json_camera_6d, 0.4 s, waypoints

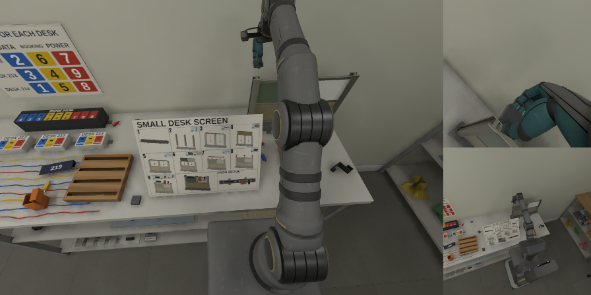R 126 -298 654, 7 63 77, -6 -77 64, 27, tips 13 20 105, 18 59 106, 3 59 105. Base. Camera 694, 0 -59 -81
{"arm": {"position": [0.126, -0.298, 0.654], "rotation": [-0.995, 0.094, 0.014, -0.064, -0.769, 0.636], "gripper": 0.027, "thumb": [0.013, 0.020, 0.105], "index": [0.018, 0.059, 0.106], "middle": [0.003, 0.059, 0.105]}, "base": [0.000, 0.000, 0.000]}

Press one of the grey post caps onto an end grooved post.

{"arm": {"position": [0.127, -0.292, 0.668], "rotation": [-0.993, 0.112, 0.023, -0.071, -0.763, 0.643], "gripper": 0.012, "thumb": [0.013, 0.029, 0.103], "index": [0.018, 0.054, 0.105], "middle": [0.004, 0.057, 0.105]}, "base": [0.000, 0.000, 0.000]}
